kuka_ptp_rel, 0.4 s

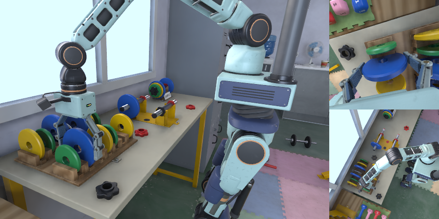R joints -37 61 11 80 -15 42 -33, 444 405 52, -1 -1 -100, 100 -4 0, 123. Torso joints 441. Base. Camera 25 828 377, 33 -89 -31, -93 -36 5

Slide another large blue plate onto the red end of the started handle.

PTP_REL {A1 0.73, A2 -5.05, A3 0.96, A4 1.63, A5 0.61, A6 3.42, A7 -0.39}
GRIP(110.6)
